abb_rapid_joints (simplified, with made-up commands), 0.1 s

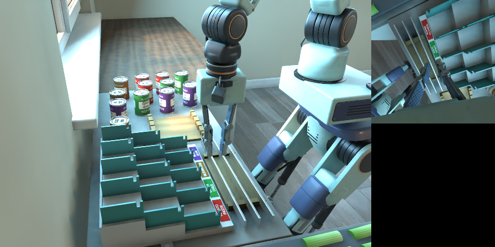R joints -30 26 -3 114 2 40 -58, 420 201 896, 0 0 -100, 99 -10 0, 22. Torso joints 340. Base. Camera 635 792 1299, -20 -85 -48, -97 23 0
MoveAbsJ [-29.8,26.1,-2.8,114.3,1.6,39.5,-58.1], v10, fine, tool0;
g_MoveTo 22.0;
Set_torso [340.2];
Set_base [0.0,0.0,0.0];

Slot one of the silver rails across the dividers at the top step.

MoveAbsJ [-31.5,28.5,-2.5,115.5,2.2,36.3,-62.1], v200, fine, tool0;
g_MoveTo 21.4;
Set_torso [341.5];
Set_base [0.0,-0.1,0.0];
